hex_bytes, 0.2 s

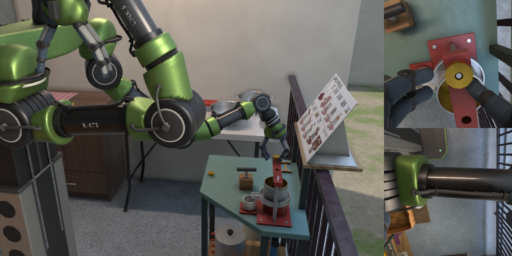R -247 192 754, 0 100 0, 98 0 -20, 126, tips 0 -75 146, 12 74 147, -12 74 147. L 331 737 1379, 0 100 0, 91 -1 -42, 37, tips 0 30 146, 12 -24 146, -12 -24 147. Base. Camera 1762, 0 40 92, 100 1 0

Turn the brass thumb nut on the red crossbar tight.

7E17F58038008008000008008008008008008008008008008D28D77F7800800800C148007F47FD800800800800800800800800800
